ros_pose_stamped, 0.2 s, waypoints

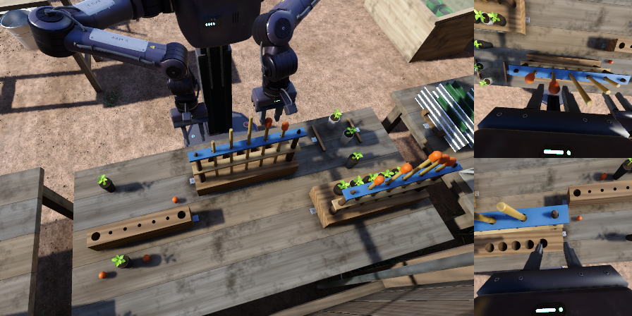R 433 -175 1002, 33 0 -94, 0 -100 0, 41. L 500 55 1126, 1 0 -100, 0 -100 0, 36. Base. Camera 943 -172 1780, -46 13 -88, 26 97 1
right_pose: {position: {x: 0.4330, y: -0.1750, z: 1.0023}, orientation: {x: -0.986, y: 0.001, z: -0.169, w: 0.001}}
right_gripper: {position: 0.0414}
left_pose: {position: {x: 0.4996, y: 0.0550, z: 1.1262}, orientation: {x: -1.000, y: 0.000, z: -0.003, w: 0.001}}
left_gripper: {position: 0.0360}
base: {forward: 0.0000, left: 0.0000, turn_left: 0.000}

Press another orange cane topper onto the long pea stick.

right_pose: {position: {x: 0.4311, y: -0.2053, z: 0.9652}, orientation: {x: -0.989, y: 0.002, z: -0.145, w: 0.003}}
left_pose: {position: {x: 0.4955, y: 0.0762, z: 1.1511}, orientation: {x: -1.000, y: 0.000, z: -0.009, w: 0.000}}
left_gripper: {position: 0.0640}
base: {forward: -0.0001, left: 0.0000, turn_left: 0.000}
